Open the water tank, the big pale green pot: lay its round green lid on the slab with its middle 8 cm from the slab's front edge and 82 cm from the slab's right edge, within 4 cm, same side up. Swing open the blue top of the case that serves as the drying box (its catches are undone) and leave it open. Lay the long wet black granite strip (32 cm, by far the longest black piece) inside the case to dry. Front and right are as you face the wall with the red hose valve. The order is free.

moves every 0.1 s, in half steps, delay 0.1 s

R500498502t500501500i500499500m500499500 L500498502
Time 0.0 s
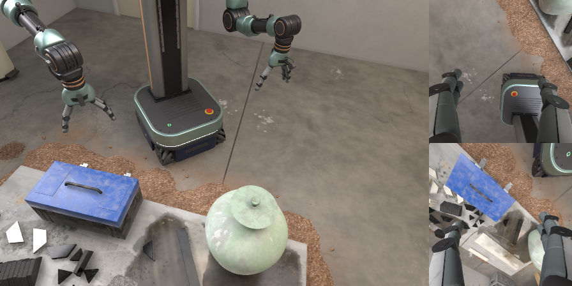C548 R406658413500600500587500550126t500425646i512574647m488574647e354572467 L569658482500600500413500450126t500575645i512426647m488426647e532623547

R496502507495494505500t500509500i500491500m500491500 L511496501498500499500
R490510517485486514500t500512500i500488500m500488500 L528492503497500495500
R485516524480482519500t500511499i500489499m500489499 L538490505496500493500
R483522529478480520500t500508499i500490499m500490499 L543490506496498493500
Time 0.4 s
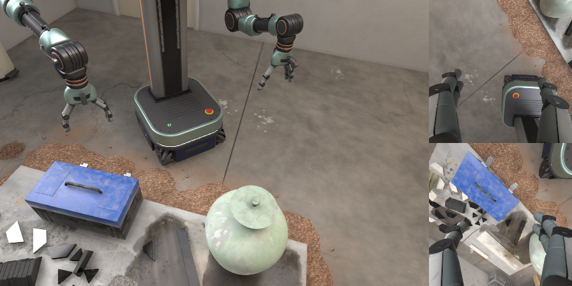C548 R404660415492599491582512557108t500437646i512562647m488562647e353573469 L574657482503600498414502450126t500575645i512426647m488426647e536623549

R477526533478478520500t500506500i500490500m500490500 L542492504496498493500
R477524533480480519500t500506500i500495500m500495500 L538490505496500493500
R477524531480480519500t500506500i500496500m500496500 L538488505496500493500
R479526530478480520500t500505501i500492500m500492500 L540488504496498493500
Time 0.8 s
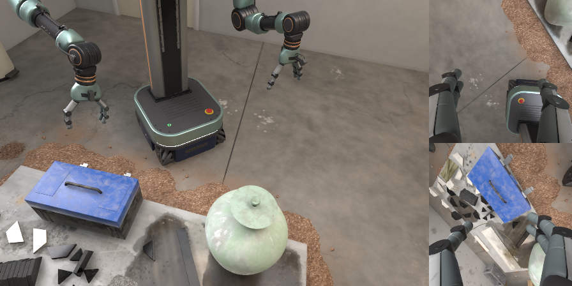C548 R398666421480594474569532565092t500445646i512553647m488553647e351578479 L583655483508600496414505449126t500575645i512426647m488426647e543622552

R479526530478478520500t500499500i500499500m500499500 L540488504496498493500
R479524530478480520500t500501500i500498500m500498500 L539488507496498493500
R477526531476480520500i500503500m500503500 L541486506496500493500
R476524529478480520500i500502500m500502500 L538484505496500493500
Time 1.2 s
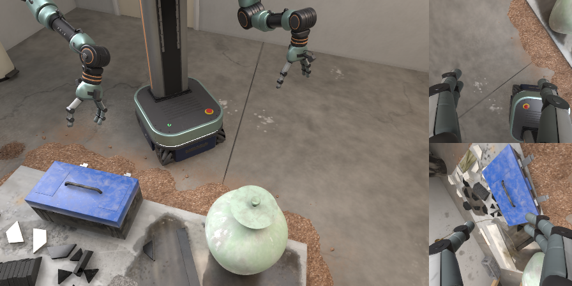C548 R393672427472585455552552567087t500446646i512550647m488550647e354588499 L592652483514599493415508448126t500575645i512426647m488426647e550620554

R474526529479478522500 L538484505496498493500
R474526529476478520500 L538484505497498495500
R475526531476480520500 L536482505497500495500
R475526531478480520500 L537480507496498493500
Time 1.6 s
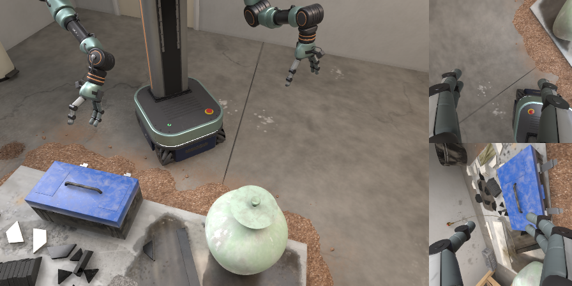C548 R388677432469573440535568565088t500447646i512552647m488552647e359593515 L600649484518598491416510447126t500575645i512426647m488426647e555618556

R478524528478480520500 L537480507496498493500
R482522525478478520500 L536480505496498493500
R489512515485484514500 L526486504497500495500
R494504508494492508500 L513492503
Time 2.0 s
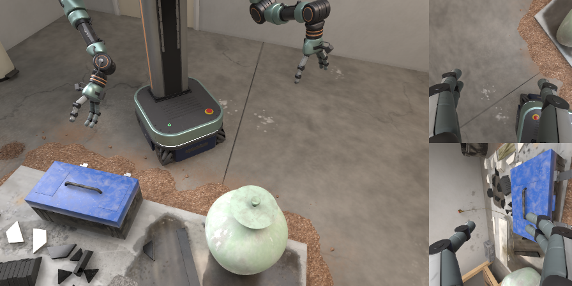C548 R384682438469559425514581557088t500447646i512552647m488552647e366595529 L608645485523597489417513446126t500575645i512426647m488426647e561616559

hold
hold
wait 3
L499498502
hold
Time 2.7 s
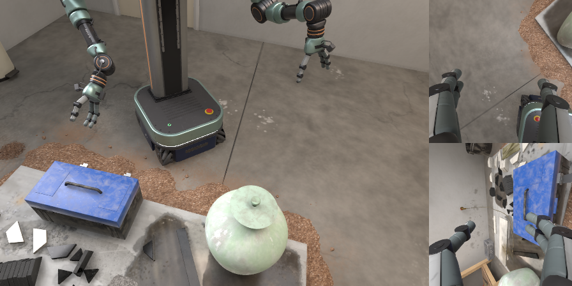C548 R384682438469557424512582556088t500447646i512552647m488552647e367595531 L608645485523597488417513446126t500575645i512426647m488426647e563615560

hold
hold
R500500500 L500500500
R500508500e500510500 L500508500e500510498
R500520502e500522502 L498520500e500524498
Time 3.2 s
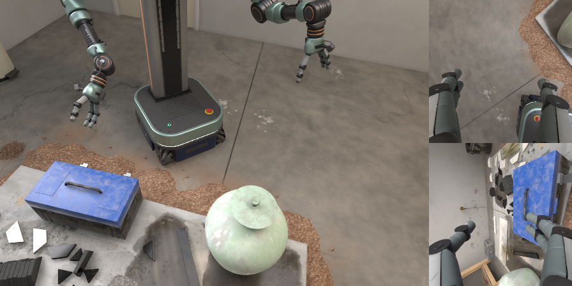C548 R384683438469557424512582556088t500447646i512552647m488552647e367596530 L608646485523597488417514446126t500575645i512426647m488426647e563616560

R499530502e500534500 L498530500e500534498
R498540500e502540500 L500538500e500540500
R500548500e506546500 L500548502e498542500
R500550500e509548502 L499550502e496544501
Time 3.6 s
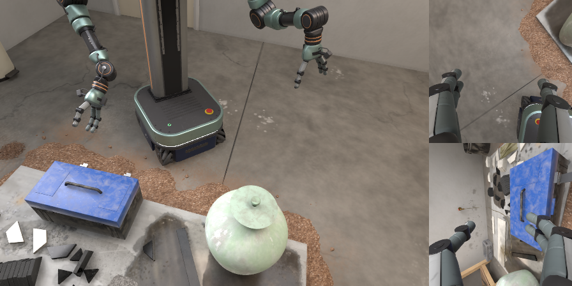C548 R384692438469557424512582556088t500447646i512552647m488552647e368605531 L608655485523597488417514446126t500575645i512426647m488426647e562624560

R500544500e504544501 L499544502e498542500
R500538500e500542500 L500540500e500540498
R500534500e498538500 L500534500e501540498
R500538500e498540500 L500538500e501540498
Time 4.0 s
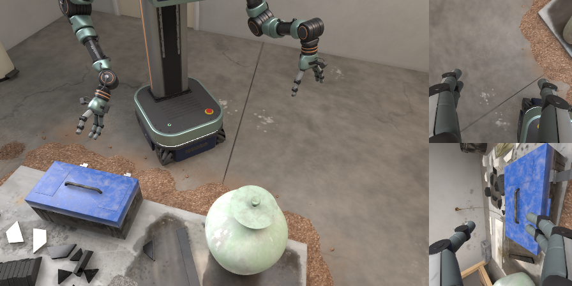C548 R384701438469557424512582556088t500447646i512552647m488552647e368614531 L608664485523597488417513446126t500575645i512426647m488426647e562633560

R500540500e500540500 L500538502e500540500
R500538500e500540500 L499538502e500540500
R500538500e500540500 L498538500e500542500
R498540500e500542500 L500540500e500542498
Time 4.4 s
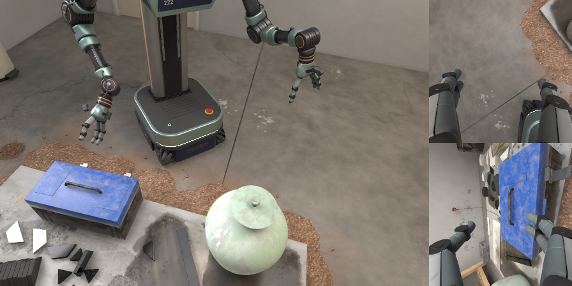C548 R384710438469557424512582556088t500447646i512552647m488552647e368623531 L608673485523597488417514446126t500575645i512426647m488426647e562642560

R498538500e500540500 L500538500e501540498
R500538500e500540500 L500538502e500540500
R500538502e500540502 L500536500e500538500
R500538502e500540502 L500538500e500540500
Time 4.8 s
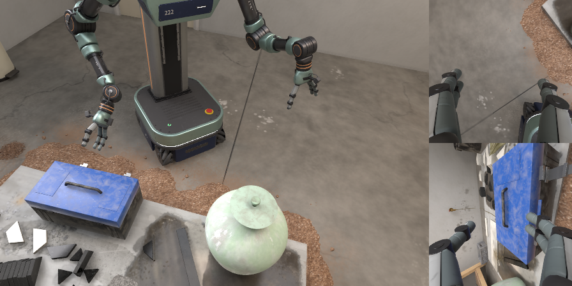C548 R384719438469557424512582556088t500447646i512552647m488552647e368632531 L608682485523597488417514446126t500575645i512426647m488426647e562651560

R500538500e500540500 L500538500e500540500
R500540500e500542500 L499540502e500542500
R500540500e500542500 L499540502e500542500
R498536500e498538500 L500536500e502540500
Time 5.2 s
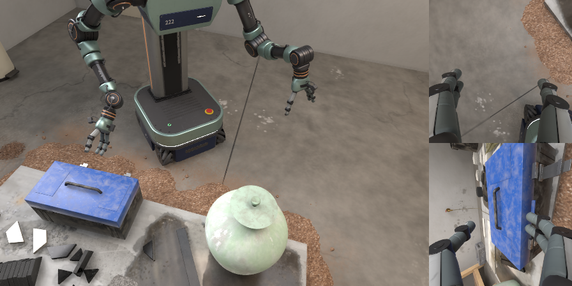C548 R384728438469557424512582556088t500447646i512552647m488552647e368641531 L608691485523597488417514446126t500575645i512426647m488426647e562660560

R498532500e496536501 L500532500e501538498
R500526500e494532500 L500526500e505538497
R500518500e494522500 L500516502e504526499
hold
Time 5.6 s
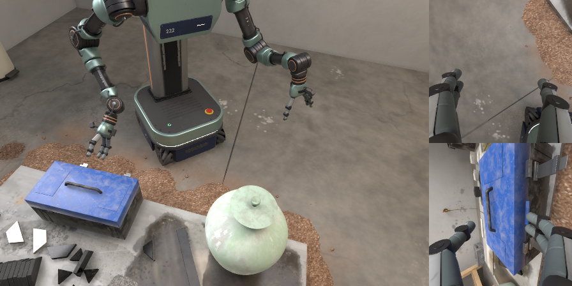C548 R384734438469557424512582556088t500447646i512552647m488552647e367646530 L608696485523597488417514446126t500575645i512426647m488426647e562666560

hold
hold
hold
R499524494
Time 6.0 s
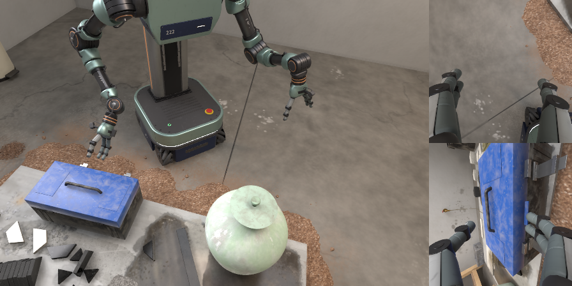C548 R384734438469557424512582556088t500447646i512552647m488552647e367647530 L608697486523597488417514446126t500575645i512426647m488426647e563667560

R499548486
R497560480498502499500
R497562478
R495562472
